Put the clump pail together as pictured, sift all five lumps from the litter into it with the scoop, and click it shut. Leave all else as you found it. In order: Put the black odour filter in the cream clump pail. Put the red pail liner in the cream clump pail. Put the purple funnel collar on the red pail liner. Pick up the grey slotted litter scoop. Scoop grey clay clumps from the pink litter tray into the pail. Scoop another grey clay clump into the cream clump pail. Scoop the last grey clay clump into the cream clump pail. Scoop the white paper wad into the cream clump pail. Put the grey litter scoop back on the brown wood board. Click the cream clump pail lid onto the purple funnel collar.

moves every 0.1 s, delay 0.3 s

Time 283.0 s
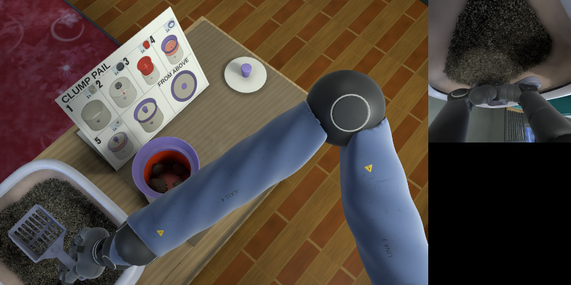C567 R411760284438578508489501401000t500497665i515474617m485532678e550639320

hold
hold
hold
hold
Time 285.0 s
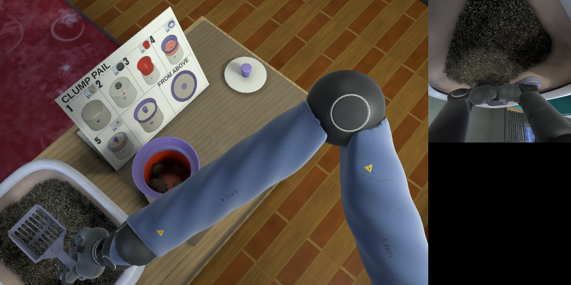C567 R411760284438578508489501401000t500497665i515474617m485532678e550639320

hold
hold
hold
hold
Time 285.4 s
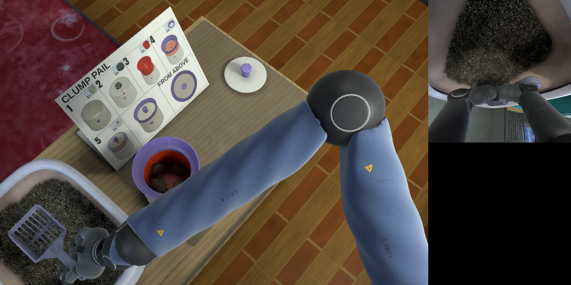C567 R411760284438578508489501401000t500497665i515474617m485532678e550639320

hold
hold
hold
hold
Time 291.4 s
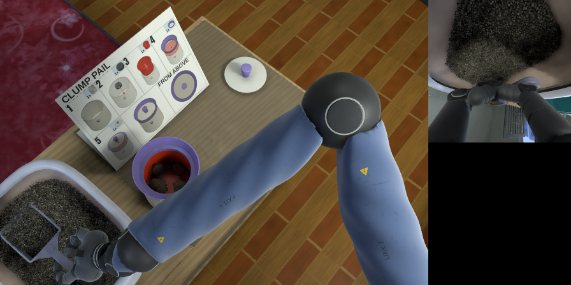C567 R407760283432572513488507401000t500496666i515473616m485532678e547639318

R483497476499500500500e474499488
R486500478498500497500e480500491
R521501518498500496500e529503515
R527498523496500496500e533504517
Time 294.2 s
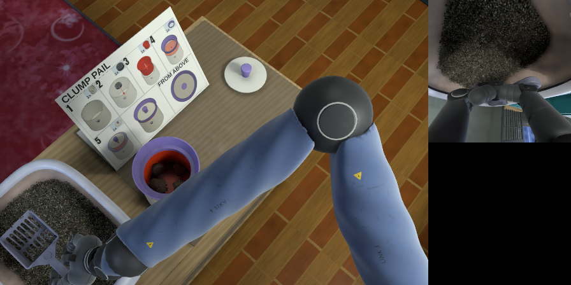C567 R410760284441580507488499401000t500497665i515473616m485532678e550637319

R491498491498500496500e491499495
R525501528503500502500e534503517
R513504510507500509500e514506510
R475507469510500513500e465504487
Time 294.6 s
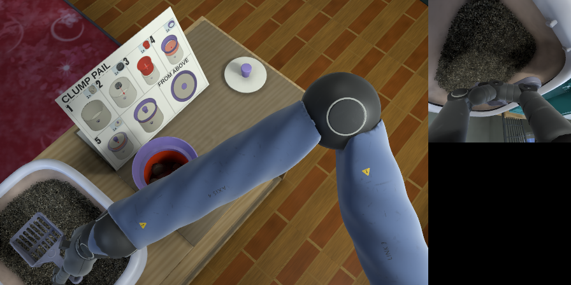C567 R409758282450587498488490401000t500497665i515473616m485532678e547636317

R479507481512500513500e478506494
R510501524512500513500e526509517
R511496521507501510500e520508514
R486498483502500504500e477503492
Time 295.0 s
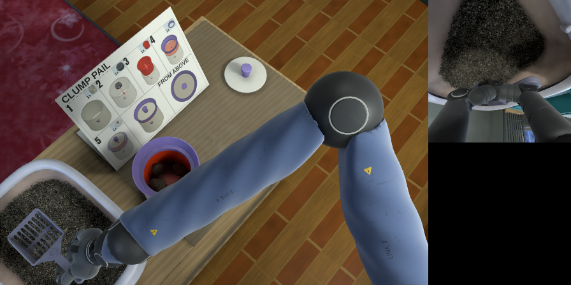C567 R408761281438578508489502401000t500497665i515473616m485532678e546637317

R482501473498500496500e473500488
R503501493495500492500e503500501
R516498508495500494500e518502509
R511497506
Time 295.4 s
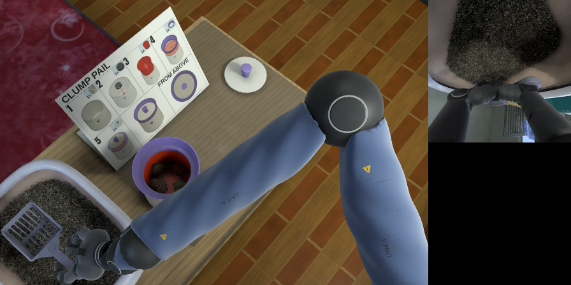C567 R407760282434574512489505401000t500497665i515473617m485532678e546638317

R502499500499500499500
hold
hold
hold
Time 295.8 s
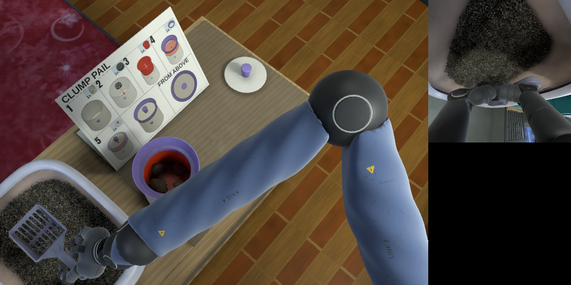C567 R412760284438578508489501401000t500497665i515473617m485532678e550638319

hold
hold
hold
hold
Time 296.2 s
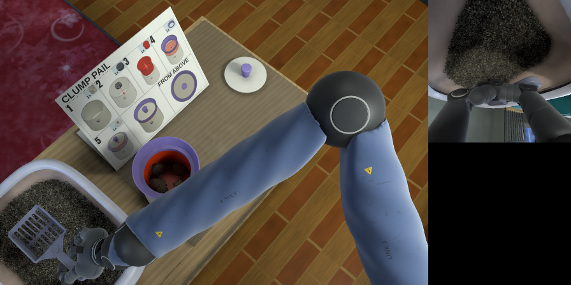C567 R411760284438578508489501401000t500497665i515473617m485532678e550638319

hold
hold
hold
hold
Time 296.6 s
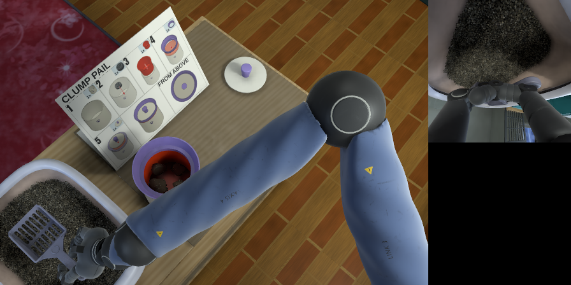C567 R411760284438578508489501401000t500497665i515473617m485532678e550638319

hold
hold
hold
hold
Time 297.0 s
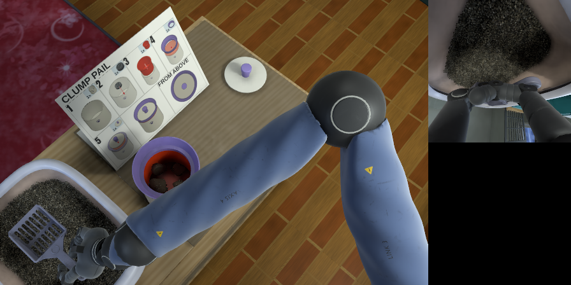C567 R411760284438578508489501401000t500497665i515473617m485532678e550638319

hold
hold
hold
hold
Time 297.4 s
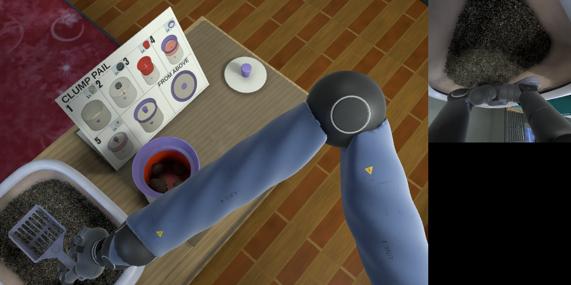C567 R411760284438578508489501401000t500497665i515473617m485532678e550638319

hold
hold
hold
hold
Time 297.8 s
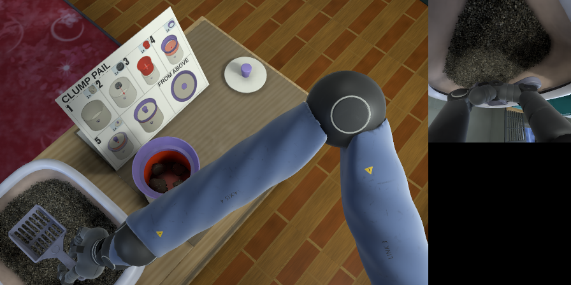C567 R411760284438578508489501401000t500497665i515473617m485532678e550638319

hold
hold
hold
hold
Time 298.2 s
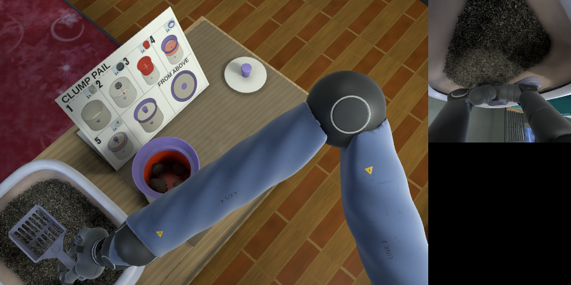C567 R411760284438578508489501401000t500497665i515473617m485532678e550638319

hold
hold
hold
hold
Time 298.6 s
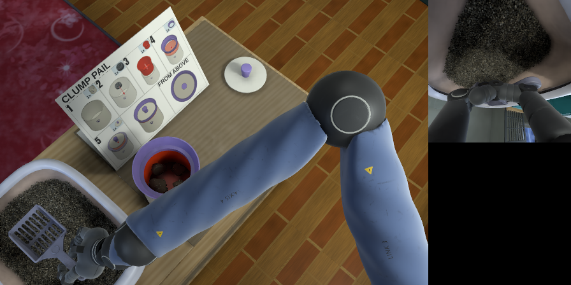C567 R411760284438578508489501401000t500497665i515473617m485532678e550638319

hold
hold
hold
hold
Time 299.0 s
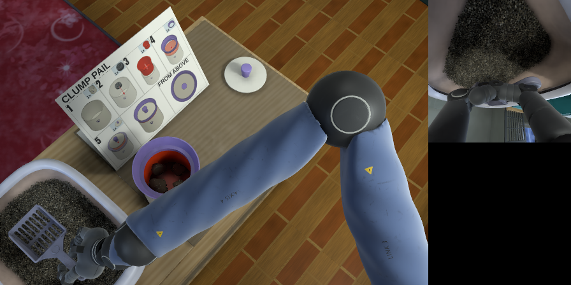C567 R411760284438578508489501401000t500497665i515473617m485532678e550638319

hold
hold
hold
hold
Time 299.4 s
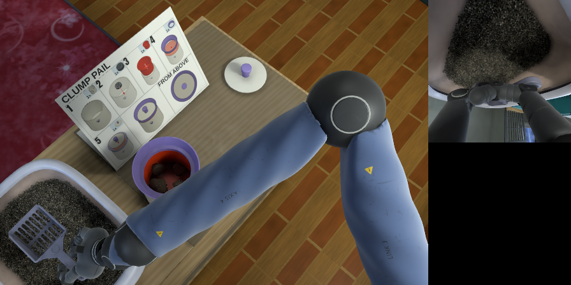C567 R411760284438578508489501401000t500497665i515473617m485532678e550638319

hold
hold
hold
hold
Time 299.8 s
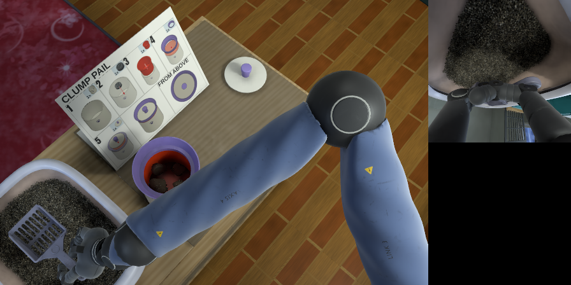C567 R411760284438578508489501401000t500497665i515473617m485532678e550638319

hold
hold
hold
hold
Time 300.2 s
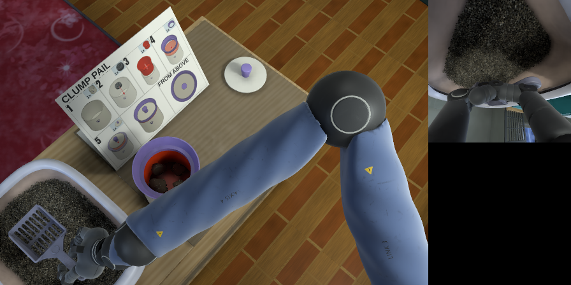C567 R411760284438578508489501401000t500497665i515473617m485532678e550638319

R500498499499500499500
R498492504494502495500
R497486508489504491500
R497482510487505489500
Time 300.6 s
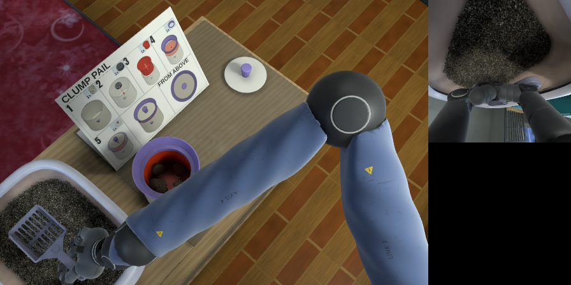C567 R411760284438578508489501401000t500497665i515473617m485532678e550638319

R497481511487505488500e498498498
R497481511486505487500e495499498
R496482510486504487500e492503499
R496483511486504488500e490506499
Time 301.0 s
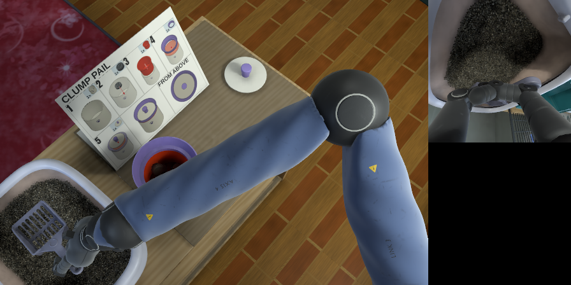C567 R410755288448585499482488402000t500497665i515473617m485532678e551638320

R496482511486505488500
R497482511487505488500
R497482510487505488500
R497483510486505488500
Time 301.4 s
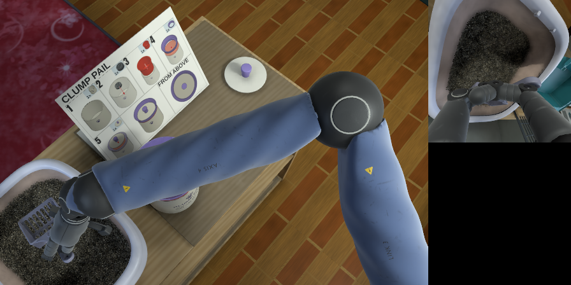C567 R409748292463591483472472408000t500497665i515473617m485532678e549637318

R496483511486505488500
R496485511487504488500
R496489509488504489500
R497497507491503492500
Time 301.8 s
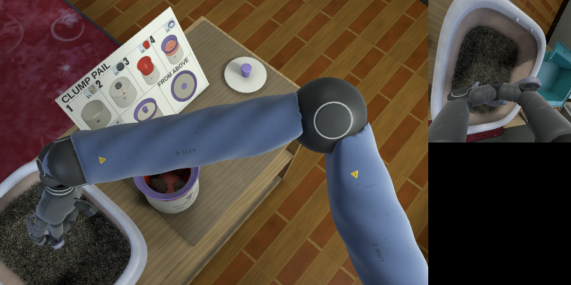C567 R408740298478591465458459419000t500497665i515473617m485532678e542641317

R498507505494503494500
R498520502499502497500
R497530500503501501500
R498532497506500503500e500513508
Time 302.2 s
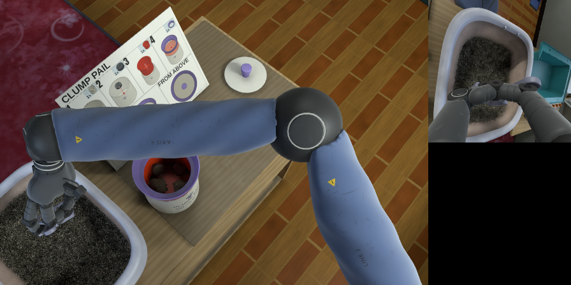C567 R407738301486588454450454427000t500497665i515473617m485532678e535643315

R499528496507500505500e503508507
R499524495508500506500e505507507
R499523494509500506500
R498523494509500506500
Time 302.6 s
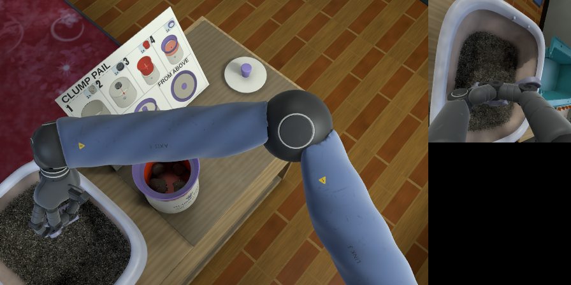C567 R406752301484590458449457425000t500497665i515473617m485532678e534649318

R497524494510500506500
R497525495512501508500
R496524495514501509500
R494522496514500509500
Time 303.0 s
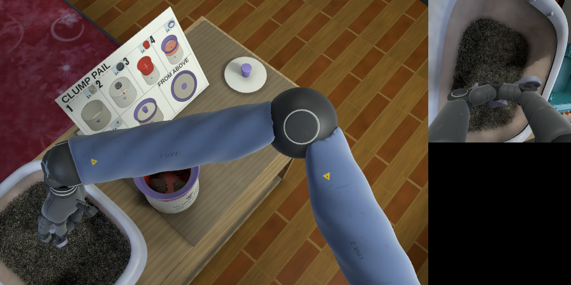C567 R405763299477593470453463420000t500497665i515473617m485532678e536651320

R492520497514500509500e495500497
R491516499513500509500
R492513500513500508500
R496510500514499509500
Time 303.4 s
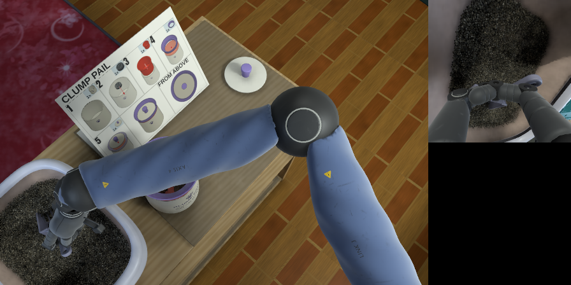C567 R403771299467594486457472414000t500498664i515473617m485532678e537652321

R499508500515498510500
R501508499516498511500e498498498
R499510499516499511500e493499496
R498511498516500511500i500502504
